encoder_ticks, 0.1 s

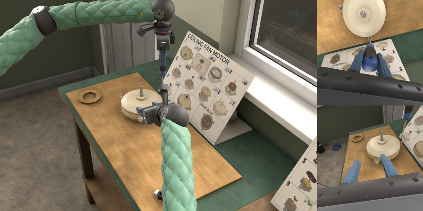R joints 78 48 -69 111 -58 46 -39, 736 -26 163, 2 91 -41, 100 -3 0, 52. L joints 107 30 -91 78 -78 100 -159, 896 138 227, 0 0 -100, 47 88 0, 32. Torso joints 456. Base. Camera 259 -941 936, 40 70 -60, 87 -50 0
2933,2594,1264,3310,1386,2576,1608,52,3262,2394,1018,2939,1163,3189,238,32,456,0,0,2048

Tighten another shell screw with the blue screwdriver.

2933,2595,1264,3310,1386,2575,1608,52,3269,2394,1011,2937,1169,3187,431,23,456,0,0,2048
